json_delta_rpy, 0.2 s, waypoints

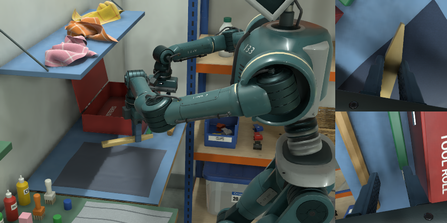R 433 -316 63, 4 0 -100, 100 0 4, 35. L 475 -85 53, 1 0 -100, -52 85 0, 21. Base. Camera 127 1272 799, 16 -89 -42, -98 -18 0

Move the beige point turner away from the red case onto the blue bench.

{"right": {"position": {"x": 1.4, "y": 2.3, "z": 0.5}, "rotation": {"roll": 0.1, "pitch": -0.6, "yaw": 0.0}}, "left": {"position": {"x": 3.8, "y": 14.3, "z": -0.2}, "rotation": {"roll": 0.0, "pitch": 0.0, "yaw": 8.0}, "grip": 0.14}, "base": {"forward": 0.0, "left": -0.1, "turn_left": 0.0}}
